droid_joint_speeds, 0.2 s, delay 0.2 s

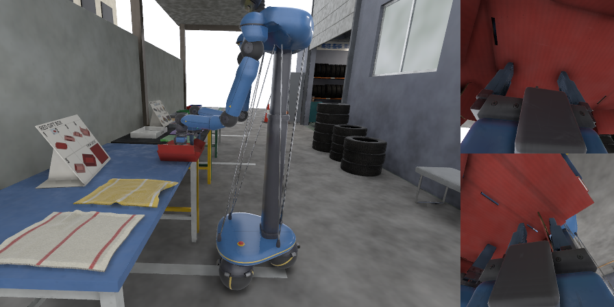R joints -4 -3 104 0 -100 45, 413 -192 849, 1 0 -100, -65 -76 0, 48. L joints -26 13 78 0 -91 24, 467 25 815, 0 0 -100, -4 -100 0, 94. Torso joints 751. Base. Camera 196 1505 1232, -2 -97 -26, -100 1 3

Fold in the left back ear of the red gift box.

[0.00, 0.02, -0.03, 0.00, 0.01, 0.00, 0.49, 0.00, 0.00, 0.00, 0.00, 0.00, 0.00, 0.00, 0.000, 0.000, 0.000, 0.00]
